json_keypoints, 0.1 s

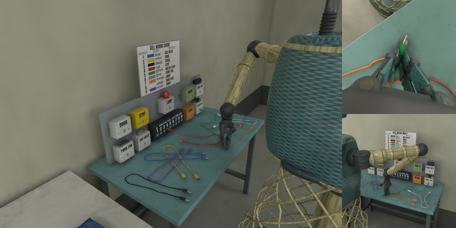R 469 -195 24, -3 2 -100, 72 70 -1, 14. Base. Camera -26 971 775, 58 -71 -40, -79 -61 -3
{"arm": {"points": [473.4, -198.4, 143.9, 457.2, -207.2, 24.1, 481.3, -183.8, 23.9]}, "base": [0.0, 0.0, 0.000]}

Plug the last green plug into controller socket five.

{"arm": {"points": [473.4, -198.7, 146.2, 462.2, -202.8, 26.4, 476.5, -188.9, 26.3]}}
